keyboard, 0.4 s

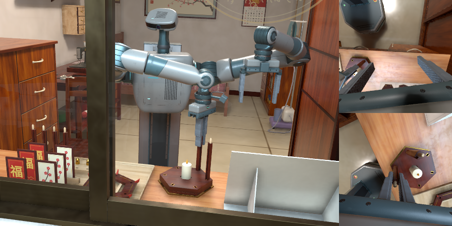R 145 500 1303, 0 100 0, -62 0 -78, 17. L 375 333 1378, 0 100 0, 100 0 5, 128. Base. Camera 655, 1 28 96, 100 -4 0

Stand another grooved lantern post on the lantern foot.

R> r25 s1 z15
